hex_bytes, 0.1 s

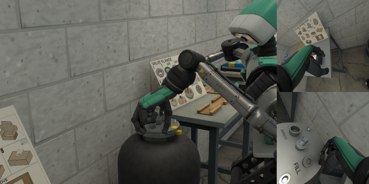R 61 537 1525, 1 100 0, -100 1 -1, 4, tips 18 34 106, 18 62 108, 6 44 72, -10 41 64, -21 39 58. L 34 336 852, 1 100 1, 99 -1 -16, 44, tips 15 -17 125, 24 -76 125, 6 -77 125, -10 -40 66, -22 -39 60. Base. Camera 567, -1 26 97, 100 3 0

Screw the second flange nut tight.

7FF7F88027FF8038E3FF48008008008008008008018017EA8008007EC8008008008008008008008008008A4800800800800800800800800800800800800800800800800800800
